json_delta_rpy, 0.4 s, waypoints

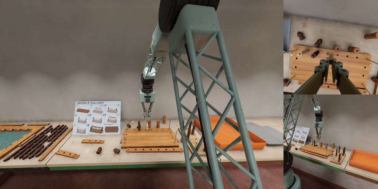R 709 -120 1010, -2 -1 -100, -33 -94 2, 8. Base. Head -21 20. Camera 68 177 1482, 88 -34 -34, -36 -93 0

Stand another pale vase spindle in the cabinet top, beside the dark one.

{"arm": {"position": {"x": 12.3, "y": 12.4, "z": -5.0}, "rotation": {"roll": 0.6, "pitch": -1.0, "yaw": 0.0}, "grip": 0.00}, "base": {"forward": 0.0, "left": -0.1, "turn_left": 0.0}}
